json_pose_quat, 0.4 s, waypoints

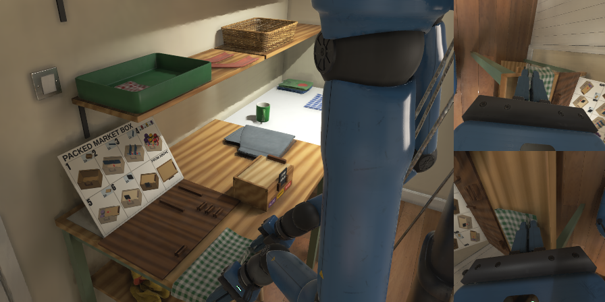R 351 -108 23, 63 0 -78, -78 -1 -63, 8. L 352 133 26, 61 26 -75, 78 0 63, 9. Base. Camera 3 654 815, 45 -75 -48, -86 -52 0
{"right": {"position": [0.351, -0.108, 0.023], "rotation": [0.235, -0.669, 0.664, -0.236], "gripper": 0.008}, "left": {"position": [0.352, 0.133, 0.026], "rotation": [0.148, 0.630, 0.691, 0.323], "gripper": 0.009}, "base": [0.000, 0.000, 0.000]}

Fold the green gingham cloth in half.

{"right": {"position": [0.349, -0.108, 0.024], "rotation": [0.235, -0.667, 0.667, -0.237], "gripper": 0.021}, "left": {"position": [0.351, 0.133, 0.026], "rotation": [0.146, 0.627, 0.693, 0.323], "gripper": 0.020}}
